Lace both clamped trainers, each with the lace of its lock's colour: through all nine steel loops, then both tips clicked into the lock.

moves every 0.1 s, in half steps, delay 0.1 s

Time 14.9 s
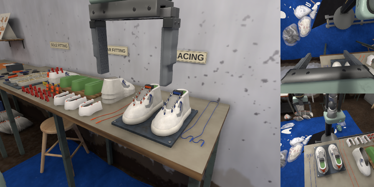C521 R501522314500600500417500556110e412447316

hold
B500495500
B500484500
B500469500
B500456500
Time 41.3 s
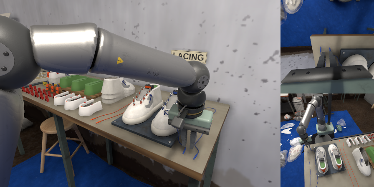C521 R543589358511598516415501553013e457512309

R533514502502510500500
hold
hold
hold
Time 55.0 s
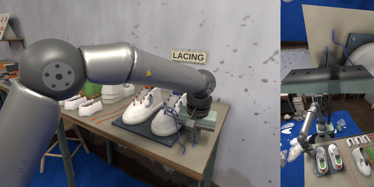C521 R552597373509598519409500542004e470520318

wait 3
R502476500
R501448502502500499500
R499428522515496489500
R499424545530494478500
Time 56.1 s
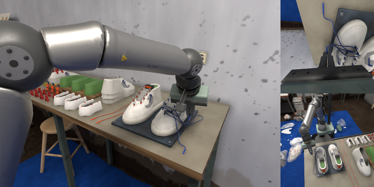C521 R548575387526585546409506541004e460514311

R419474530497488495500
R432490535490442481500
R456498530487420476500
R477498519488414474500
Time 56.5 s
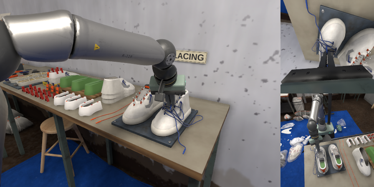C521 R532570394523585548403514521004e450510308

R491498512490414475500
R495496511492414475500
R495496513495412480500
R491496512496410485500
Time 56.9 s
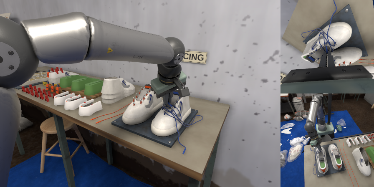C521 R530569397506586551415531457004e455512310

R493498511498410489500
R496500509500414492500
R501508506499446496500
R503512505500482498500
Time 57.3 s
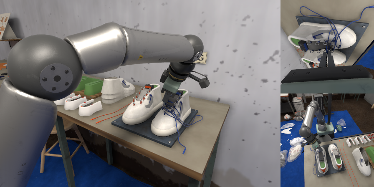C521 R529569399481587545461536415004e469518314

hold
R502504500
hold
hold
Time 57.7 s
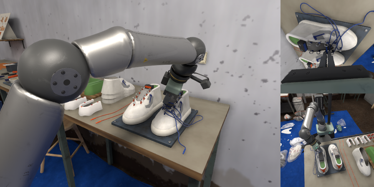C521 R529570400479587545463536414004e472520315

hold
hold
hold
hold
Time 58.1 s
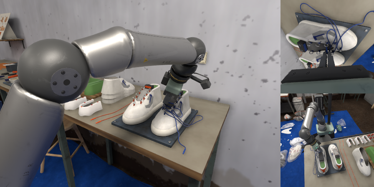C521 R529570400480587545463536414004e472520315

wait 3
R502500499
R504500499
R507500498
R509502496500502500500
R513502497499510496500
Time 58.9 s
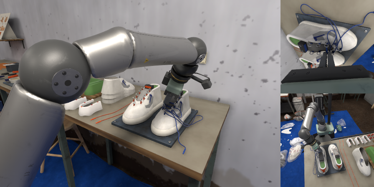C521 R530570399480587545463536414004e472520315

R514504501496518491500
R510504502495526488500
R508504502493528488500
R506502499494520490500
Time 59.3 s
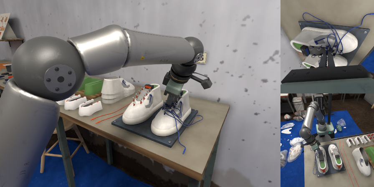C521 R533571399490589545454536419004e469519315

R506502499498510493510
R504500499499504498509
hold
R500500500500500500500
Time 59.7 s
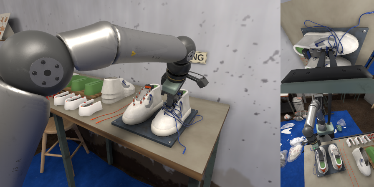C521 R534571399499590543448536423013e466517315

hold
R497490497
R496478493
R509478482499502498500
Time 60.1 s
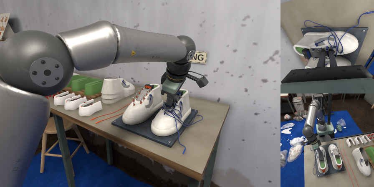C521 R534571399499590543448536423013e465517315

R524486477495504495500
R525494483497502495500
R514502491
hold
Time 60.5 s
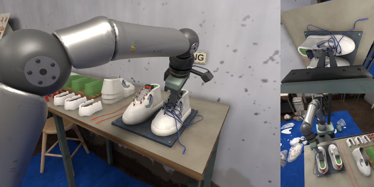C521 R537567395502591541448536423013e465517314

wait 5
R500500502
hold
hold
hold
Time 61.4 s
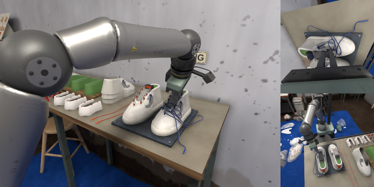C521 R538568395502591541448537423013e466517314

R509506496
R516514494
R516524500
R509528506
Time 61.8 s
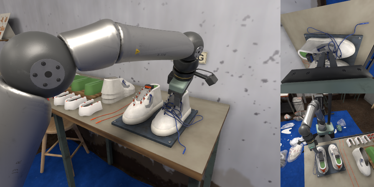C521 R540570394502591541448536423013e467517314

R504524507
R501512504
hold
hold
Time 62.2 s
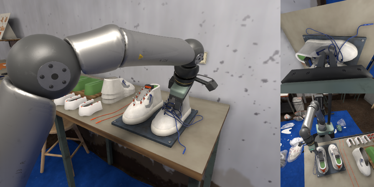C521 R541574395502591541448536423013e468518315

R500500500500500500488
hold
hold
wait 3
R513500491
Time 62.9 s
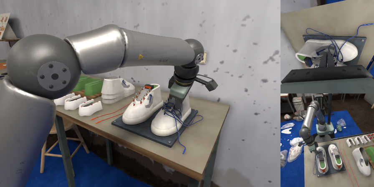C521 R541574396502591541448536423003e468518315

R526498479498502500500
R539490460498518500500
R545480441496536499500
R550470420493544496500
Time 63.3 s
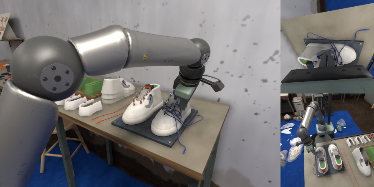C521 R546573391505591540444536425003e470519314

R558468405489544493500
R567470393484538490500
R573474394480530489500
R564482415480528489500
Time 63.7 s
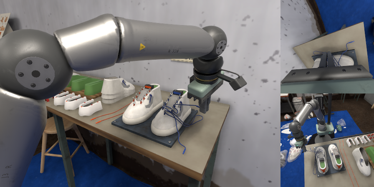C521 R559566371521593529425534444003e467517311

R545492443481528493500
R509516488489534510500
R479546526501542529500
R454576553507544539500
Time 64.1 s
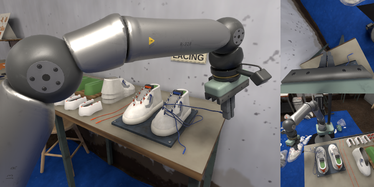C521 R568565358526596512413529459003e471519313

R442596560507548539500
R438604551509560531500
R441598533507568520500
R453572505504560509500
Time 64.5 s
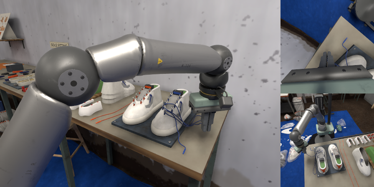C521 R557585369504599512400505497003e474523319

R468548486501546504500
R481522477502526500500
R491508479500508500510
hold
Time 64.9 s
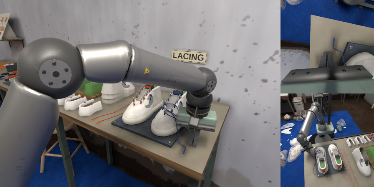C521 R549597368504599513405500532003e468519319

R501502496
hold
R500498500
R500484500
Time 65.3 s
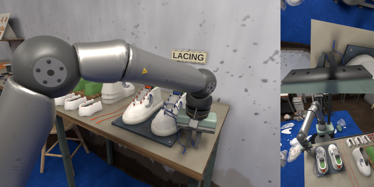C521 R548597367504599512405500532013e468519318

R503470505504500499500
R511470530511500497500
R518478552514500495500
R513490540
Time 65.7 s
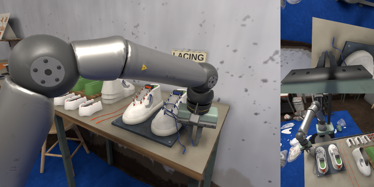C521 R550592369505599516405500532013e468519318

R505498514502500499500
R501500502
hold
R500502500502498500500
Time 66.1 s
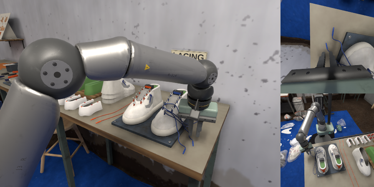C521 R551591374507598519405500532013e469520319

R498512501500490500500
R498524501500484500500
R500528500
R500524498
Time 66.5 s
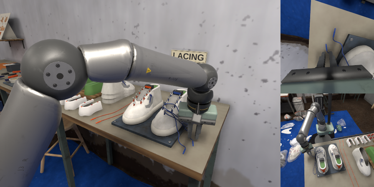C521 R551594375505598520403500525013e470520319

R498516501
R500510500
hold
hold
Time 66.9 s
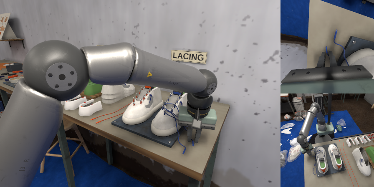C521 R551597375505598521403500525013e471521319

R500500500500500500487
hold
hold
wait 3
R500474500
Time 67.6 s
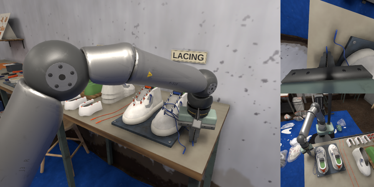C521 R551597375505598521403500525004e471521319

R500448502502504500500
R500434508510534500500
R502434519520566501500
R500438533527580500500
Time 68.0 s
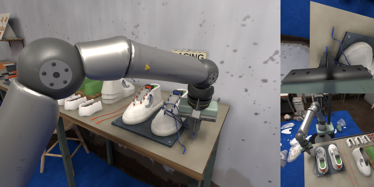C521 R551588375507597523407499535004e468519318

R501446546529584499500
R499450553529586499500
R494456550529588501500
R486464540526588502500
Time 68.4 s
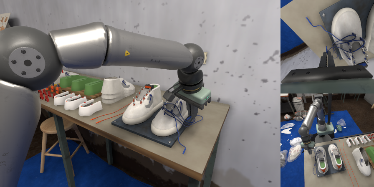C521 R551575385526591533445486583004e459515318

R481466528524588504500
R478470521519590507500
R475474517516590512500
R470480515515590514500
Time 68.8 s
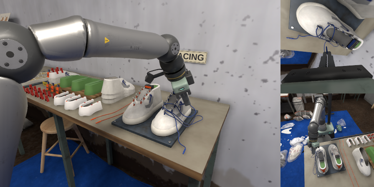C521 R547568391543587524509469595004e451514322

R467486517514590512500
R465498526505578505500
R468510531496562499500
R482518524495536497500
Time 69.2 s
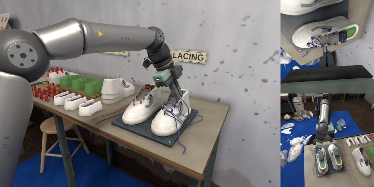C521 R540565396545589502565465567004e448517332

R497520514498512500500
R501512502
hold
R500500500
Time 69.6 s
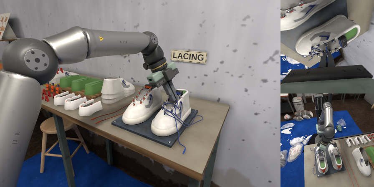C521 R538568399546589493575466556004e448521339

hold
hold
R500500502
R497500503
R494500507
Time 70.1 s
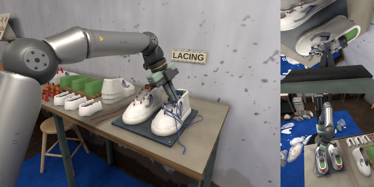C521 R538568399546589493575466557004e448521339

R494502509
R495504511505494503500
R495504513511484507500
R494504515518466513500
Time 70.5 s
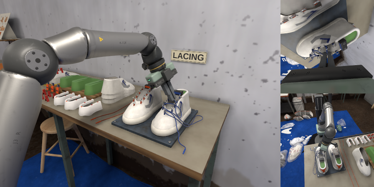C521 R537569401545589495574466557004e447521339

R494506517520452517500
R497502512517456514500
R498500508512470509510
R499500504505486505509
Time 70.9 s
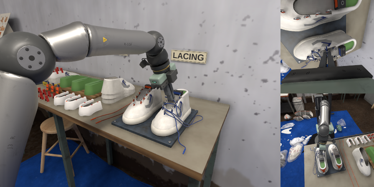C521 R536570404534592518559464573004e450517331

hold
hold
hold
R499490496
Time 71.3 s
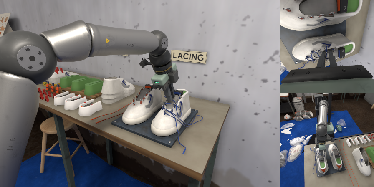C521 R535569405530593522555464575013e451517330

R496478493
R486476499496498493500
R475482508489498485500
R479492511493500488500
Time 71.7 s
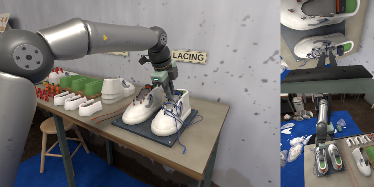C521 R534566404532592521554464576013e450516329

R490502508
R497504503
R498500501
hold
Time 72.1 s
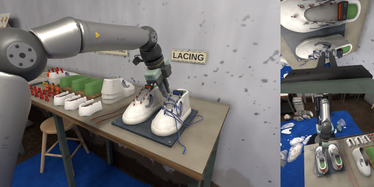C521 R531565406537591518552463577013e447516329

R500500500498500500500
hold
hold
R496510509491508486500
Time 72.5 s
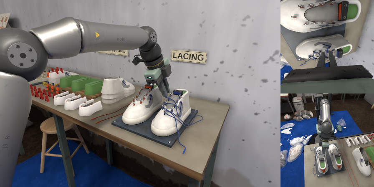C521 R531565406537591518552464578013e447516330

R492520517482514473500
R493528519486508480500
R503528511496502493500
R507522506
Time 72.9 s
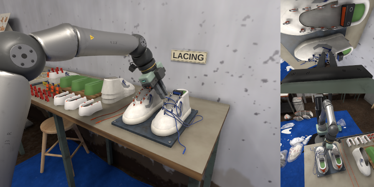C521 R530570409550587507552464578013e444517334

R503512505500500500488
hold
R500500500
hold
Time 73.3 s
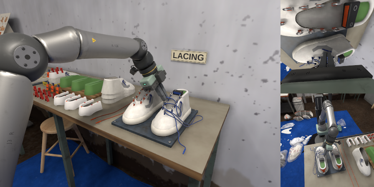C521 R531572410550586507552464578003e444518336

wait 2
R487500509
R473496516500496500500
R458486521499470504500
R457476516499442506500
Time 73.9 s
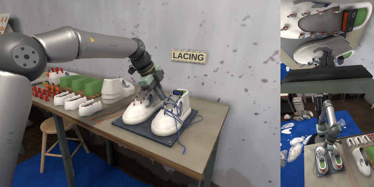C521 R528572412550586508551464578003e443518335

R475476500490420498500
R496480485482408487500
R512484474478406482500
R521486472476404482500
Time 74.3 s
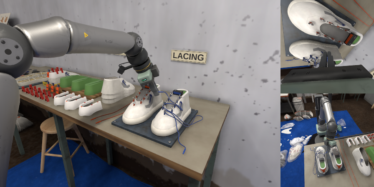C521 R522567412542587527500470596003e443513324

R525492473476402480500
R529494474479404478500
R534498477479406474500
R540502479478406472500
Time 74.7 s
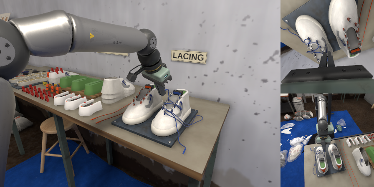C521 R527565406531587539432491573003e447512317

R544502478478406470500
R549500477479406468500
R556502472481406469500
R564504472478408470500
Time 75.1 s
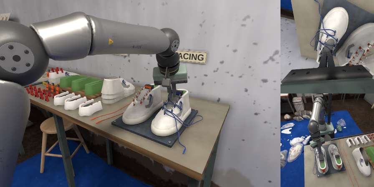C521 R537565401520588543402518510003e456514317

R581510470477416470500
R597514466476432472500
R601508448479466478500
R598498429479498485500
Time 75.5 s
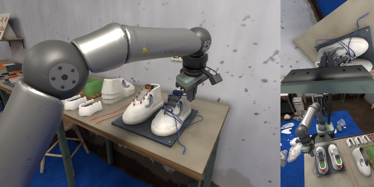C521 R555567394514591538422534448003e472522321

R594486412481514487500
R594482403482524489500
R575482411482528487500
R547490435483528492500
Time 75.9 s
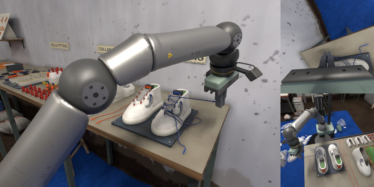C521 R575564377523594524422533447003e483529322

R503512472495534511500
R463542508513540532500e500504510
R429570536521542540500
R412590549523542541500
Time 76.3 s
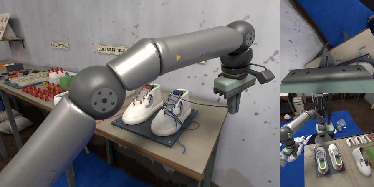C521 R577568370520597516409524467003e485532323

R413600543521552534500
R424598527515564524500
R443578505507562512500
R462554487503550505500
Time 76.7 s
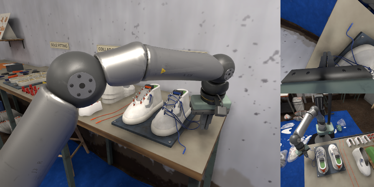C521 R558589379504596527400502509003e475524322

R479528478501528502500
R491510479500510500510
R497502487498502500509
R501498496496498501500
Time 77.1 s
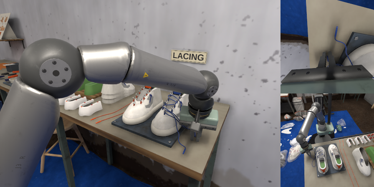C521 R553596375509596527405500533013e468520320

R502484500486498505500
R503472505477500509500
R509472529487500503500
R517482549505500497500
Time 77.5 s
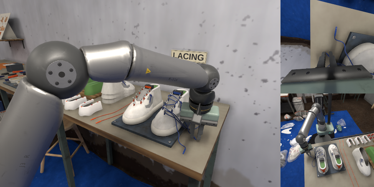C521 R553593375506598517405500532012e470522324

R512492536
R505498512
hold
hold
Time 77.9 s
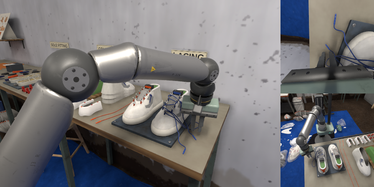C521 R555591382507598519405500532012e473525327

R498502501502488500500
R496506501502474500500
R493510502500464500500
R493512504500458500500
